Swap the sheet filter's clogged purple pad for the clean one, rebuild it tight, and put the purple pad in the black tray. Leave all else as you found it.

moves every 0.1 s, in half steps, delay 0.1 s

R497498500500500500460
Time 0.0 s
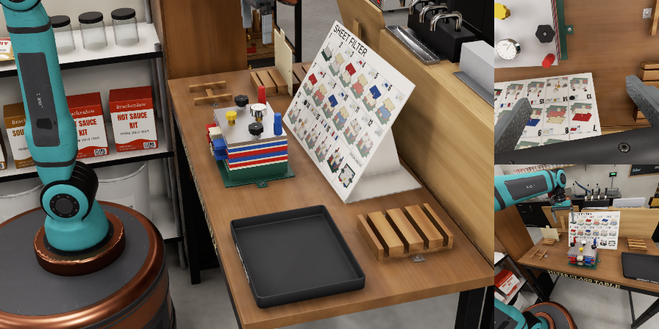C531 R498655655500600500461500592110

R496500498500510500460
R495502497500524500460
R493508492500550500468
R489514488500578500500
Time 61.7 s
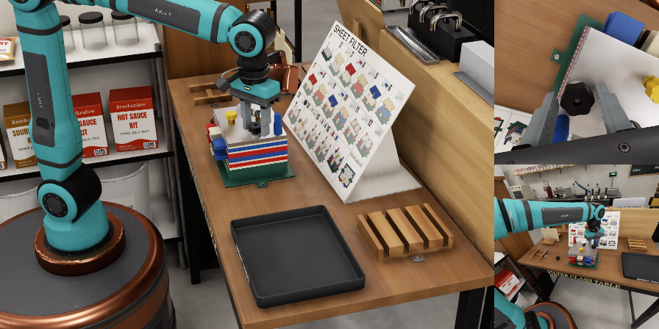C531 R496692601500600500432500574044

R497496503502642499500
R498498501500642500500
R498498501500642500500
R498498501500642500500
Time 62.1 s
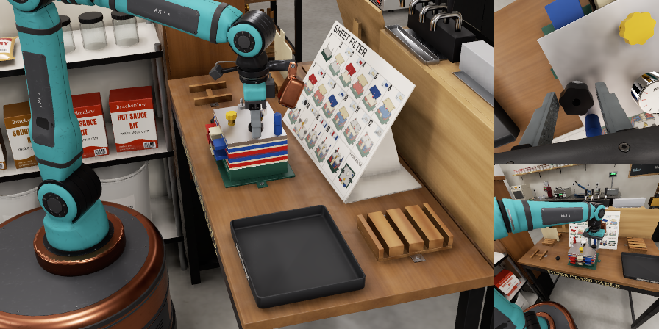C531 R496692601500600500507500600044

R497498500500644500500
R497498500500644500500
R497498500500642500500
R497496503500642500500
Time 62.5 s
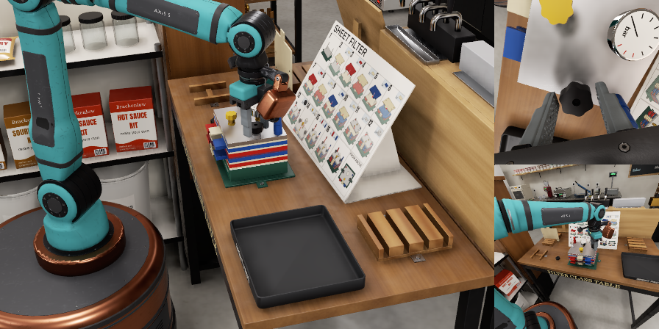C531 R496692601500600501578499563044

R497496503500642500500
R498496501500642500500
R498498501500642500500
R498498501501642502500
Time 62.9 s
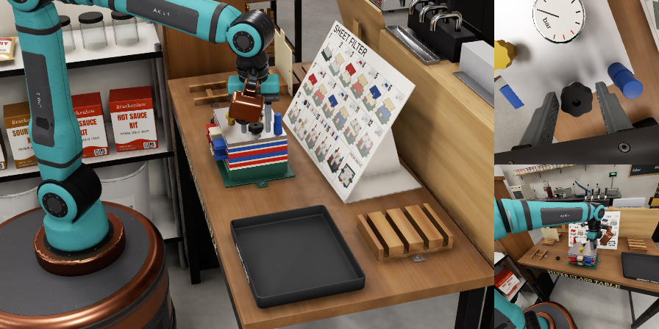C531 R496692601501600500599499487044

R497498500501644502500
R497498500501644502500
R497498500500644500500
R498498501500642500500
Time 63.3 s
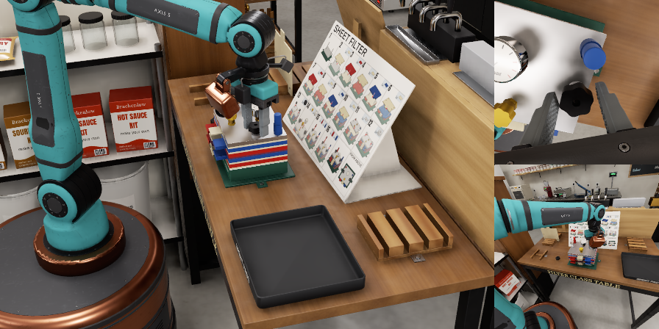C531 R496692601500600500558500418044

R497498503500640500460
R498496501501606502460
R497496500500562500465
hold
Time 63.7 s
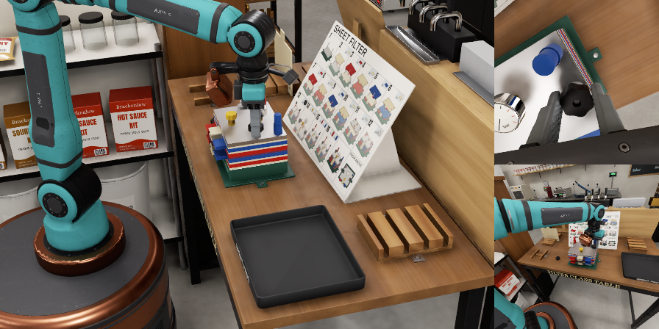C531 R496692601500600500490500400034

hold
hold
hold
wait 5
R496494501500454500500
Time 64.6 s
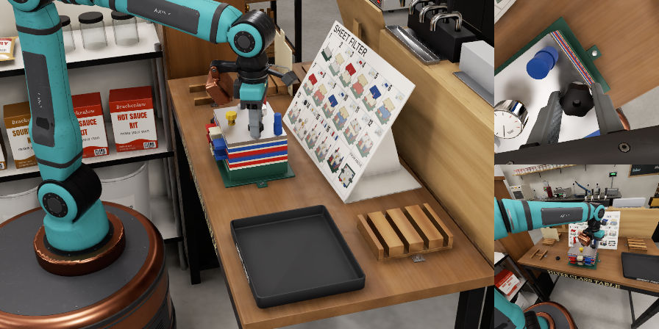C531 R496692601500600500484500401034

R496494501500410500500
R496494501500374500500
R496494501500362500500
R496494501500358500500
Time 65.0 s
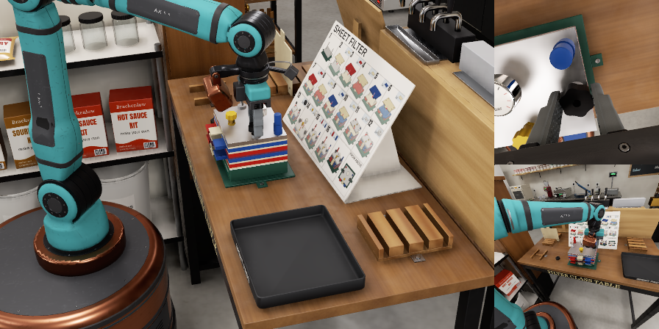C531 R496692601500600500532500405034

R497494500500358500500
R497494500500356500500
R497494500500356500500
R497494500500356500500
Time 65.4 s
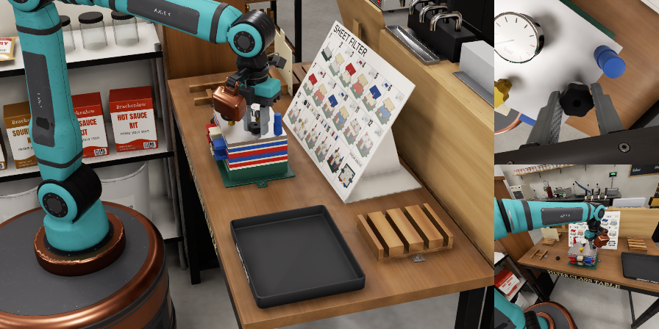C531 R496692601500600500591500458034

R497494500500356500500
R497494500499356498500
R497494500499356498500
R497494500499356498500
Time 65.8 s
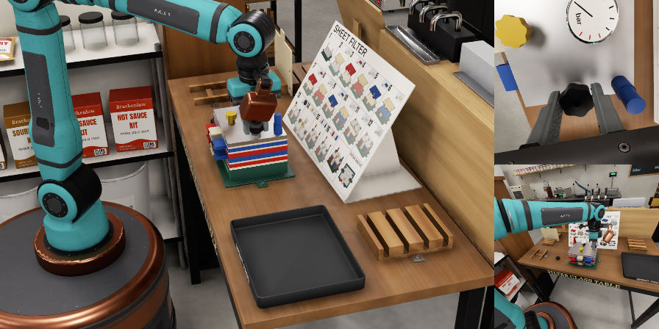C531 R496692601500600500593500538034

R497494500499356498500
R497494500499356498500
R498494501499356498500
R498494501499356498500
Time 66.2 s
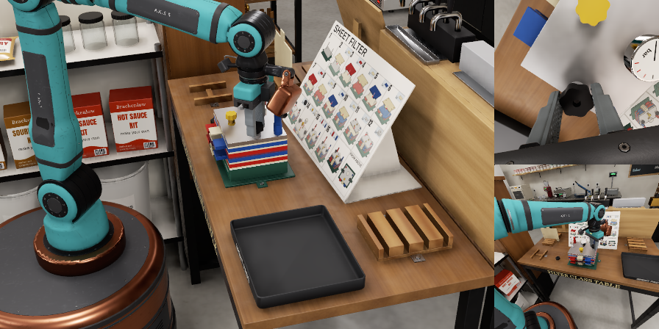C531 R496692601500600500536500593034

R498494501499358498500
R498494501499358498500
R498494501499358498500
R498494501499358498500
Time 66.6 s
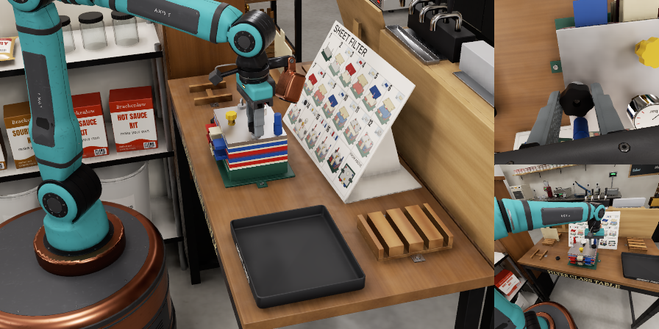C531 R496692601500600500457500590034

R498494501500356497500
R498494501500356497500
R498494501502356499500
R498494501500358500500
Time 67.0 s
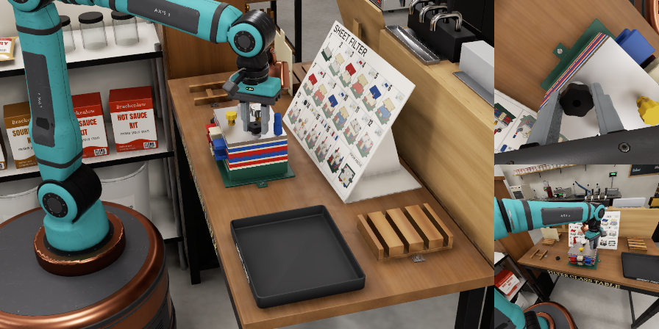C531 R496692601500600500404500530034

R498494501502358499500
R497494503502358499500
R497494503500358500500
R497494503500378500510
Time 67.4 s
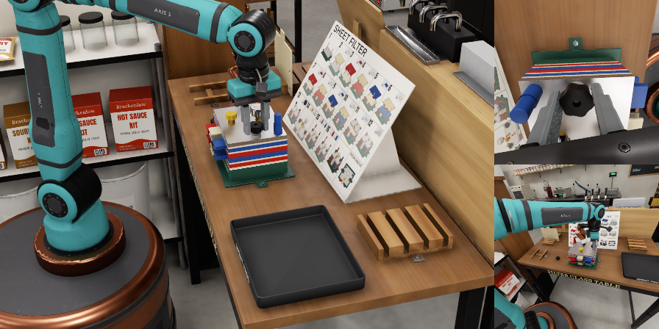C531 R496692601500600500413500451034

R497494503502420499500
hold
hold
R497498500500516500500
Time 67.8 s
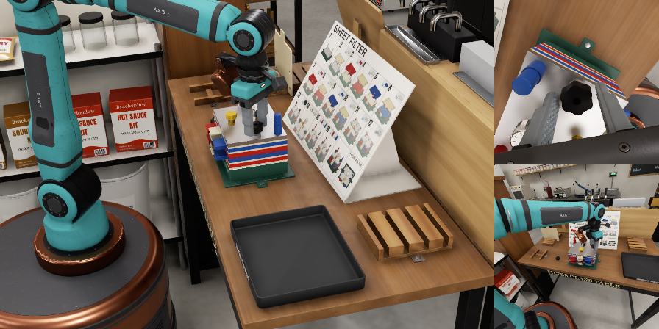C531 R496692601500600500443500418044

R497498500500560500500
R497498500500602500500
R498498501500628500500
R498498501500638500500
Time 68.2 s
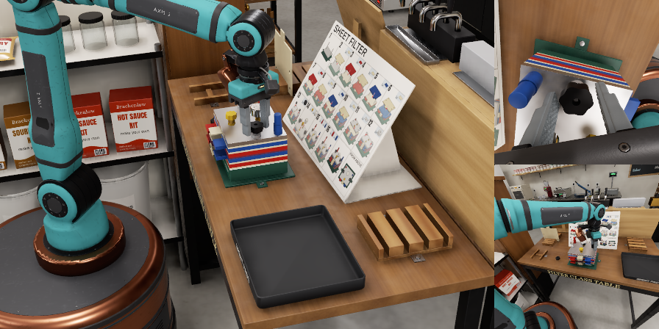C531 R496692601500600500418500443044

R498496501500640500500
R497496500500640500500
R496498501500640500500
R497498503500640500500
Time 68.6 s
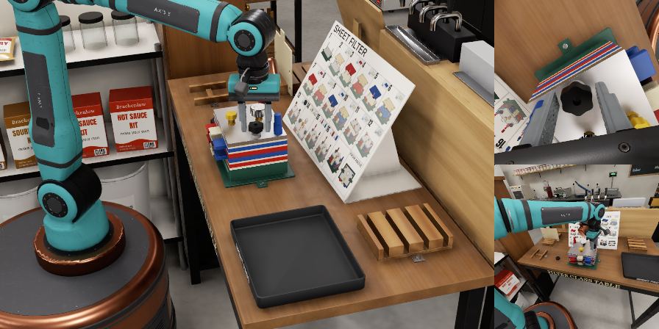C531 R496692601500600500402500519044

R497498503502640499500
R498496501502640499500
R497498500500640500500
R497498500500638500500
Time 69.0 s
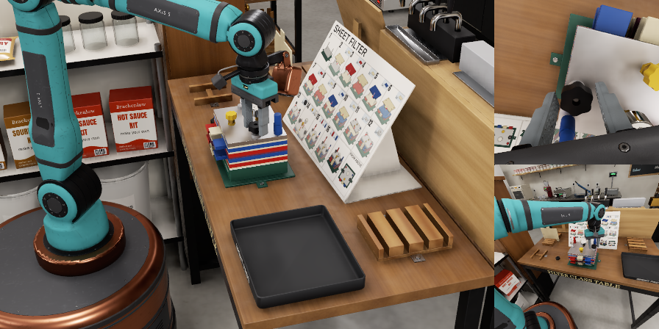C531 R496692601500600501446500584044

R498498501500638500500
R498496501499640498500
R498496501500640500500
R497498503500640500500
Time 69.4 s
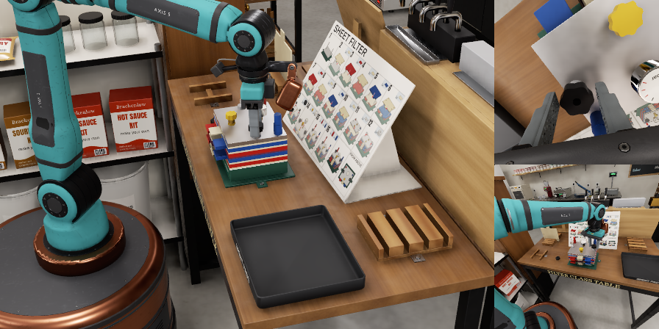C531 R496692601500600500522500598044

R496498501500640500500
R497498500500640500500
R497496500500640500500
R498498501500640500500
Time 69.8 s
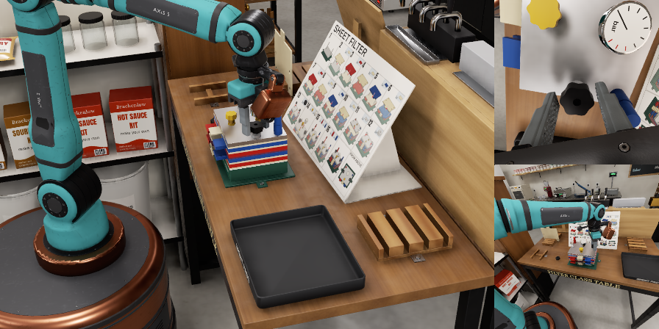C531 R496692601501600500585499552044

R498498501500640500500
R497498503501640502500
R498498501501640502500
R498498501501640502500
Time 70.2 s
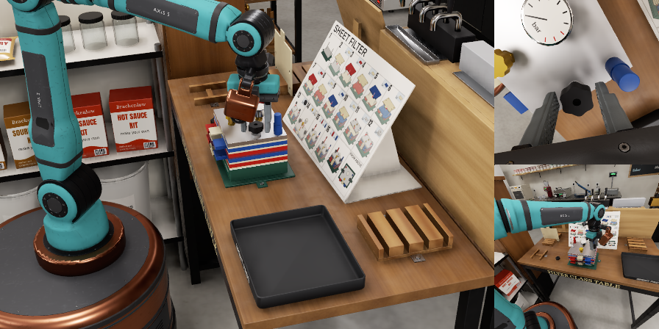C531 R496692601501600500597500475044

R498498501500640500500
R497496500500638500500
R496496501500628500460
R497496500500590500460
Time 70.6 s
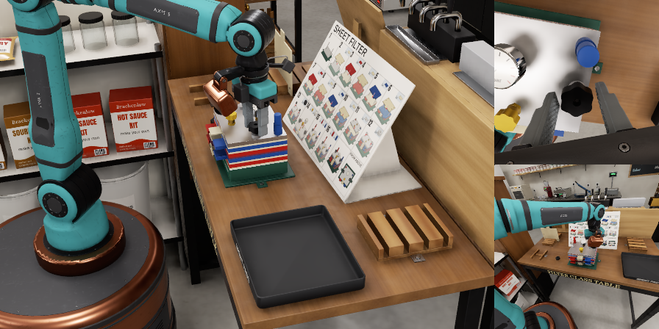C531 R496692601500600500550500413043

R498498501500550500465
hold
hold
hold
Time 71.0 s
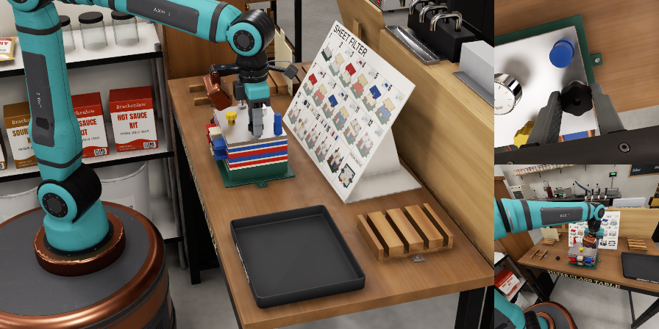C531 R496692601500600500521500402034

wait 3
R498498501500454500500
R498498501500408500500
R498498501500372500500
R498498501500358500500
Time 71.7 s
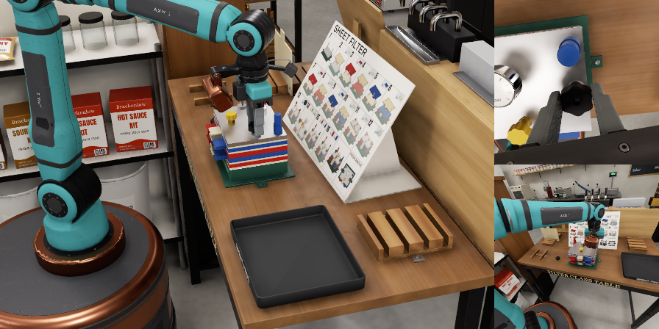C531 R496692601500600500540500409034

R498496501500354500500
R498496501500354500500
R498496501500354500500
R498496501499352498500
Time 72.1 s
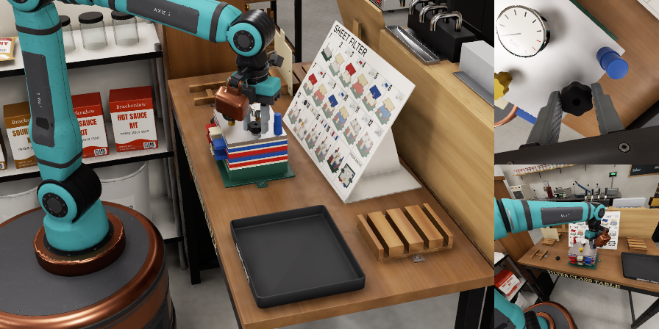C531 R496692601500600500594500466034

R498496501499352498500
R498496501499352498500
R498496501499354498500
R498496501499354498500
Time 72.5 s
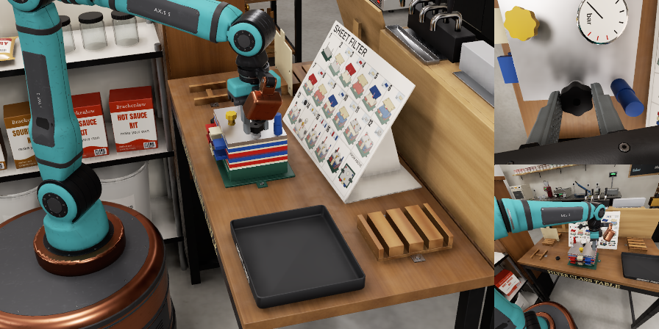C531 R496692601500600500588500547034

R498496501499354498500
R498496501499354498500
R497496500499356498500
R497496500499356498500
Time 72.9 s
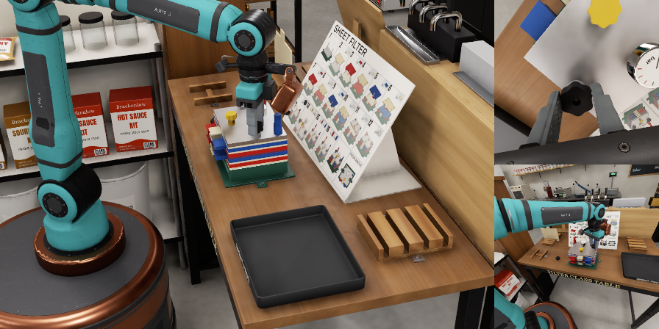C531 R496692601500600500524500597034

R497496500499354498500
R498496501499354498500
R498496501500354500500
R498496501500354500500
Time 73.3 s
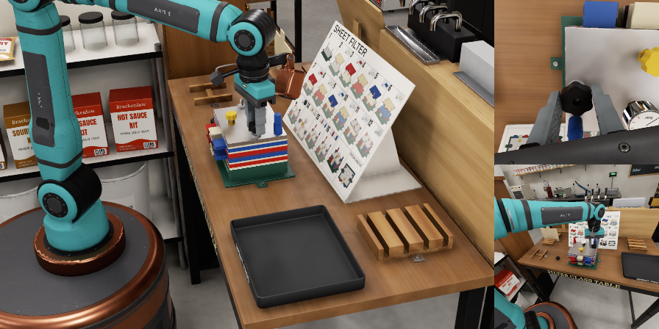C531 R496691601500600500445500583034

R498496501502354499500
R497496500502354499500
R497496500500360500500
R497496500500396500500
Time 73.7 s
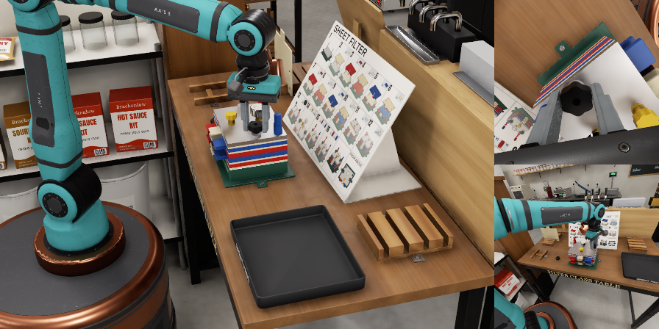C531 R496691601500600500401500515034

hold
R498498501500476500500
hold
hold
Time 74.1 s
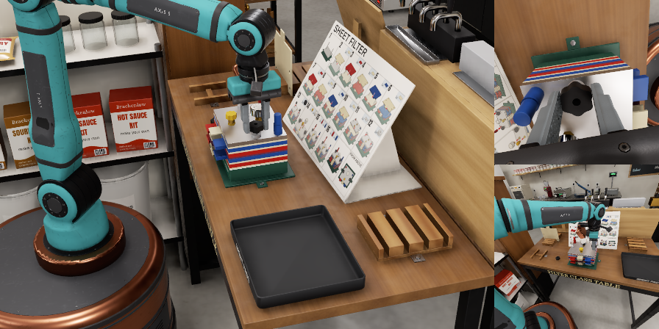C531 R496691601500600500405500470034

hold
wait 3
R496492501
R496488501
R496486501
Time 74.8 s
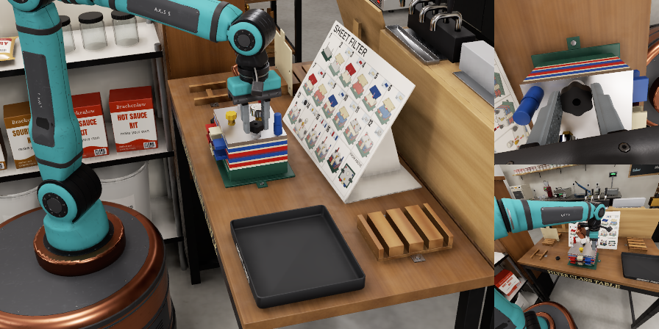C531 R496691601500600500405500469034

R498486501
R498484501
R498484501
R498484501
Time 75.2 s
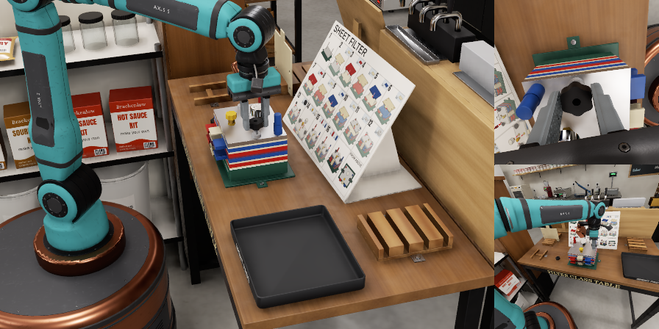C531 R496689601500600500405500469034

R498484501
hold
R497492500
hold
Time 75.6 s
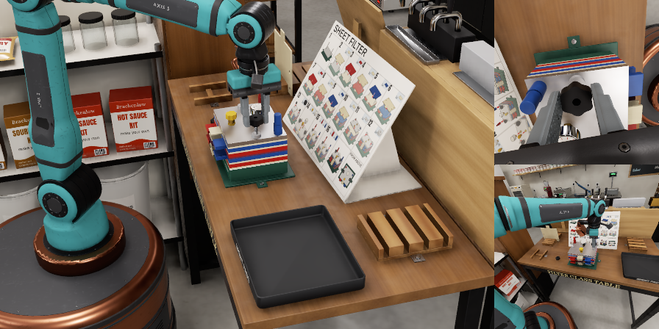C531 R496687601500600500405500469034

hold
hold
R496482493500514500500
R494470481500532500500
R491470463500564500500
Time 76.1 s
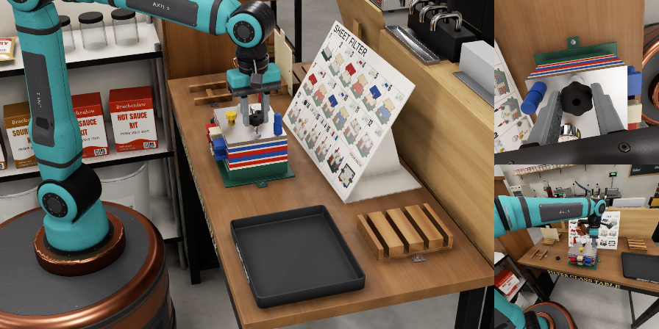C531 R496686600500600500404500473034

R488480444500594500500
R485490431500614500500
R484496424500624500500
R484498421499628498500
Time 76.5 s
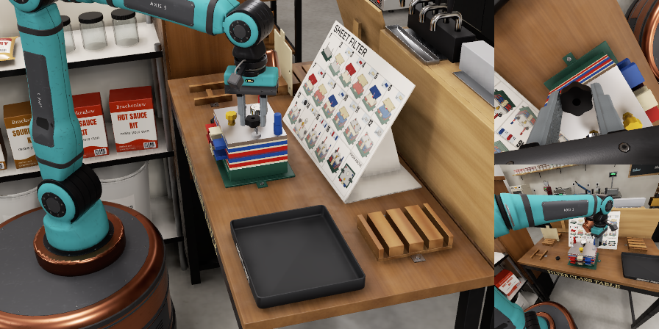C531 R494683591500600501403499525034

R484504421497630500500
R484522421497628500500
R485544425498622501500
R488576444500594500500
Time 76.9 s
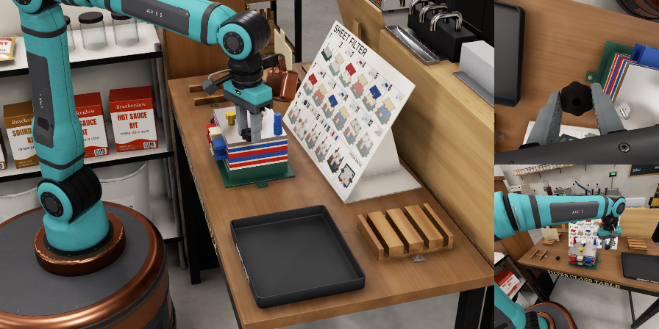C531 R492685578500600500445500583034

R491602465500560500500
R494616484499530498500
R495616494
R496596498
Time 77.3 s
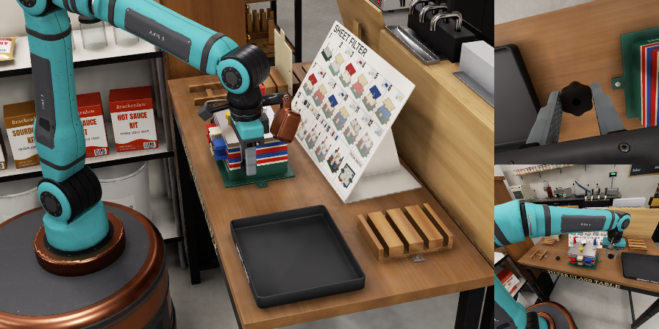C531 R491702572500600500477500597034

R496572501
R497550503500500500500
R498538501
R498534501
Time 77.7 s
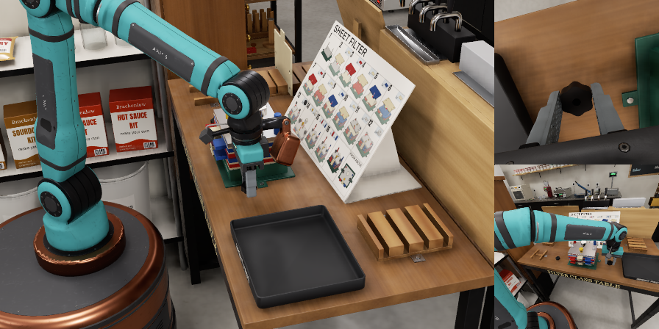C531 R491714571500600500478500597034

R498532501
R498530501
R498528501
R496520501
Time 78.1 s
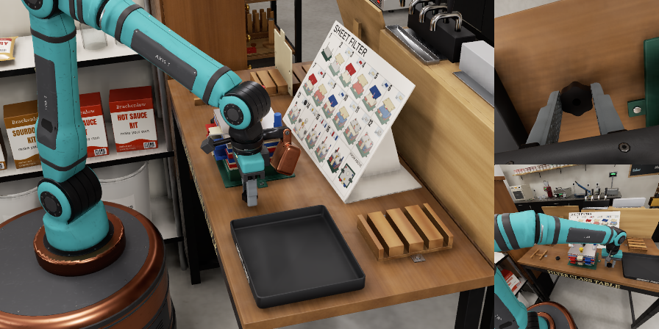C531 R491720571500600500477500597034

R497510500500500500512
hold
R498498501
hold
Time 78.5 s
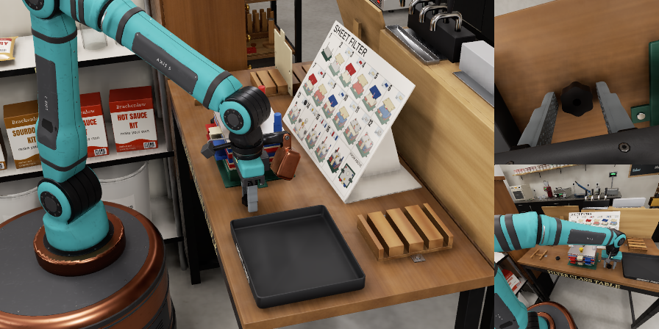C531 R491722571500600500477500597046

hold
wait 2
R497474500
R497448500499498498510
R497412500499488498500
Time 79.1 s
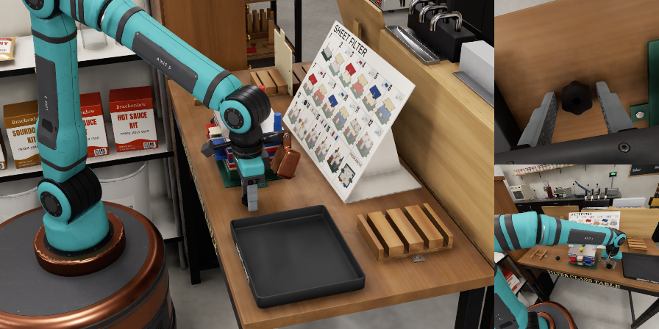C531 R491721571500600500477500597046

R498388501500474500500
R498370501500460500500
R500364503500452500500
R498362513500442500500
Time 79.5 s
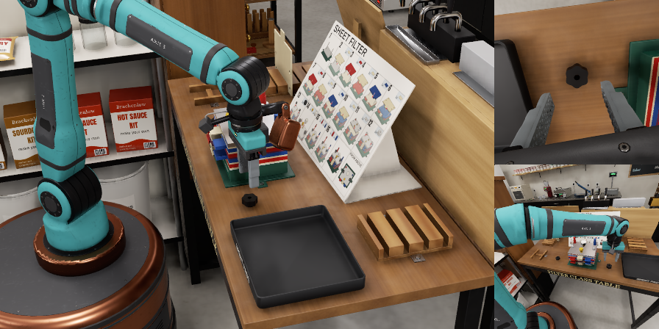C531 R491703571500600500463500593056

R500368527500432500500
R505394560500420500500
R509424593500412500500
R515456620500408500500
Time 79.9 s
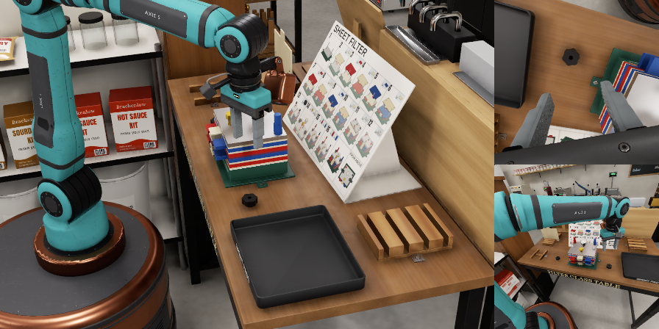C531 R492683577501600500430501571056

R515478633500410500500
R516492637501410502500
R515498638501412502500
R515500633501416502500
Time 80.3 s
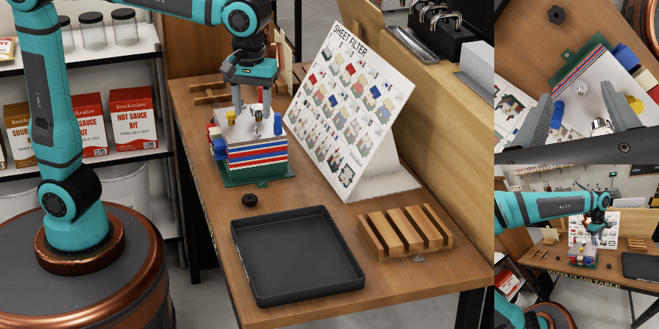C531 R495679598500600499404500527056

R515500623502422499500
R511498597502438499500
R507500571502456499500
R504500541503476500500
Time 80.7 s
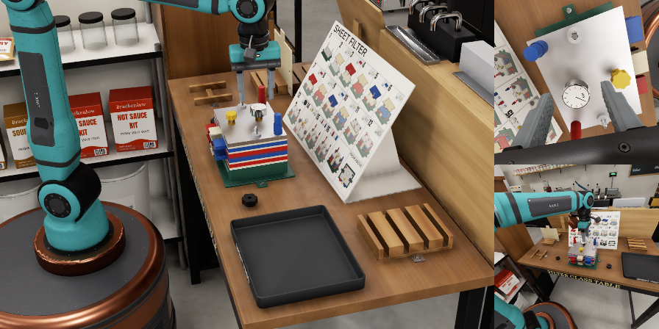C531 R497679617500600499401500485056

hold
hold
hold
R496498501500500500500
hold
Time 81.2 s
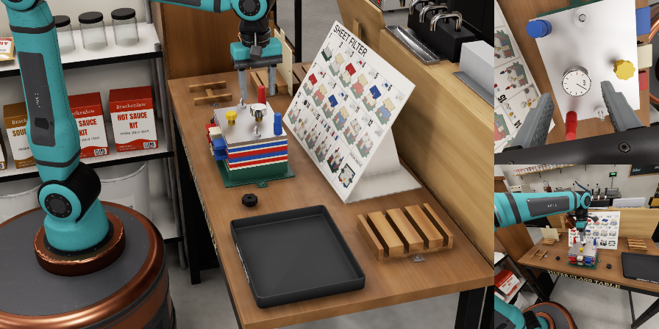C531 R498679621500600500403500478056

R497506500
R498522501
R498538501
R498550501
R497552503
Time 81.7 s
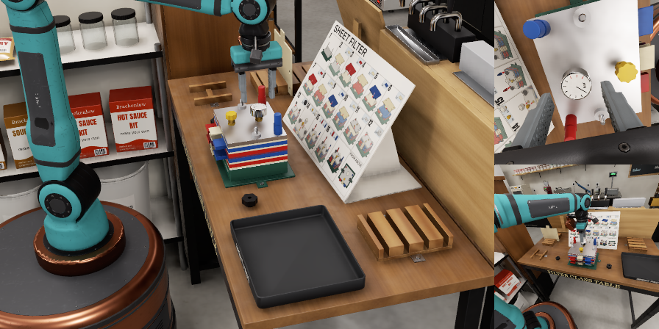C531 R498682621500600500403500478056

R497548503
R497536503
R497520500
hold
